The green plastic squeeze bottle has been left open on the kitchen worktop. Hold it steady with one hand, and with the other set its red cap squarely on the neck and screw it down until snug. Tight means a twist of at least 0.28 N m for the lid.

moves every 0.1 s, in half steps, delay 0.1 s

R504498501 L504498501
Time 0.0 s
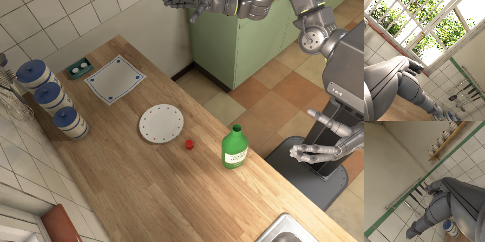C558 R484594385423496436438483576081t513490603i518589604m503590605r489590602l476588586e562601462 L546622312413499549549501587080t513510603i518411604m503411605r489410602l476412586e631666261

R502500501
R501508502496498495500
R495520504492494486500
R489536505485490475500e493516512 L502500499
R485552504480486464500e492520517
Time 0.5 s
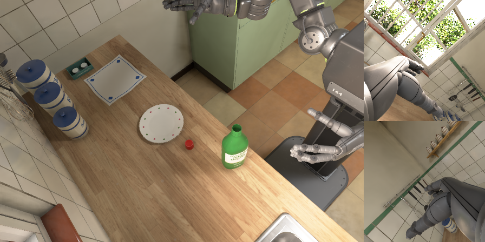C558 R483596385424499435435489576081t513490603i518589604m503590605r489590602l476588586e561602463 L546622312413499549549501587080t513510603i518411604m503411605r489410602l476412586e631666261

R485566500471480454500e489528520
R492576492462474444500e484538525
R499580482450468437500e481548528
R508578469440462432500e477554529
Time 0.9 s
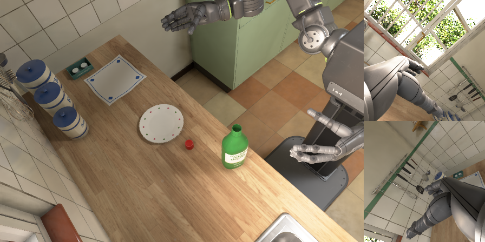C558 R480609384434506425428524565081t513490603i518589604m503590605r490590602l476588586e559607467 L546622312413499549549501587080t513510603i518411604m503411605r489410602l476412586e631666261

R521568455428458426500e473562528
R532550443415454424500e470568525
R539524437402452421500e467572522
R539492439389452421500e461580517
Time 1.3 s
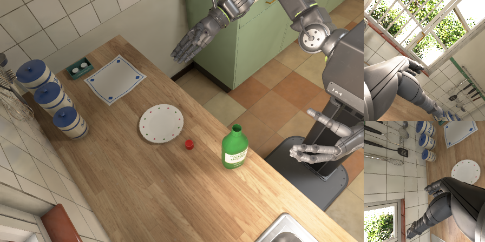C558 R484620375456491411440577522081t513490603i518589604m503590605r490590602l476588586e555618472 L546622312413499549549501587080t513510603i518411604m503411605r489410602l476412586e631666261

R532462450378456419500e455586510
R516438467371464417500e451590501
R492428486368472412500e445590490
R462432504366482406500e443590480
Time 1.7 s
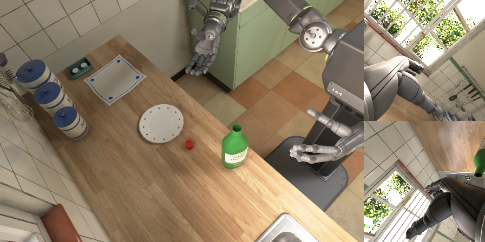C558 R489612368461446425487583446081t513490603i518589604m503590605r490590602l476588586e548632474 L546622312413499549549501587080t513510603i518411604m503411605r489410602l476412586e631666261

R432450517371490401500e440584469
R410484519381498392500e439582459
R397524512394504386500e439576450
R395568496410508377500e440566442 Le500500500
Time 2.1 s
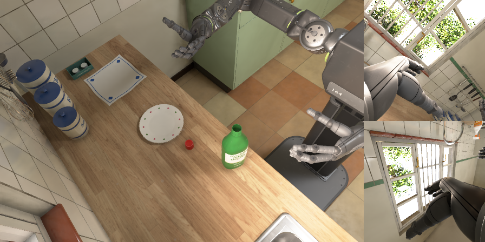C558 R474604372425440471525515404081t513490603i518589604m503590605r490590602l476588586e538647470 L546622312413499549549501587080t513510603i518411604m503411605r489410602l476412586e631666261

R410606473430510374500
R438636449449506373500
R468662428465504371500e452538432
R497682422473504364500e456524429
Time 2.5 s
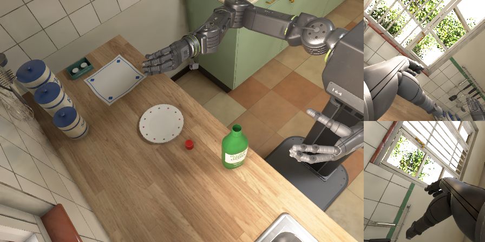C558 R457626367401504489508458409081t513490603i518589604m503590605r490590602l476588586e528657459 L546622312413499549549501587080t513510603i518411604m503411605r489410602l476412586e631666261

R522700430475512355500e465514439
R540698456475528355500e471500446
R547676483481542368500e479494460
R547644506486550390500e486496471
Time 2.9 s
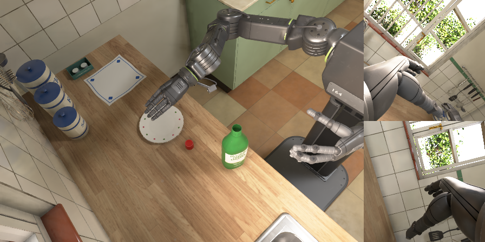C558 R461664356437577491459457419081t513490603i518589604m503590605r490590602l476588586e521660448 L546622312413499549549501587080t513510603i518411604m503411605r489410602l476412586e631666261

R544614515492550411500e490496480
R538588519497548430500e491492482
R534566518500542446500e491490482
R527546515502532462500e495496489
